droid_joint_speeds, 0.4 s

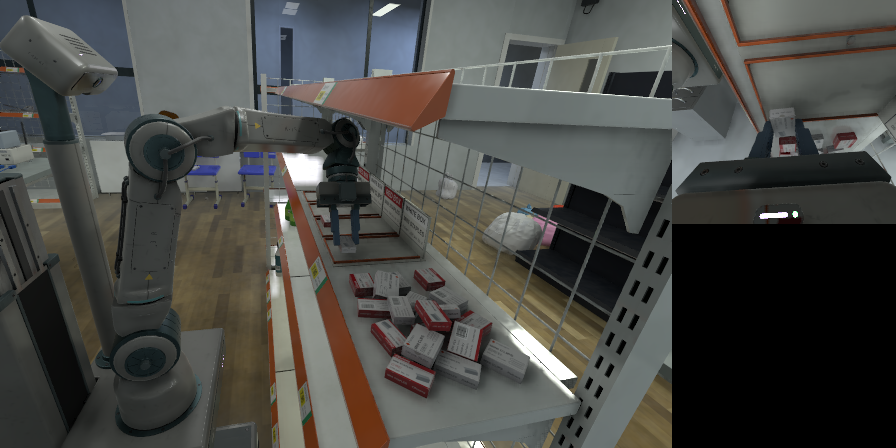R joints -11 5 9 90 -29 96 -70, 459 31 995, 0 -50 -87, 100 0 0, 30. Torso joints 257. Base. Camera 290 -561 1280, 22 90 -38, 98 -21 5

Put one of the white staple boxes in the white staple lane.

[0.01, -0.01, 0.00, 0.11, 0.02, -0.12, 0.01, 0.80, 0.000, 0.000, 0.000, 0.000]
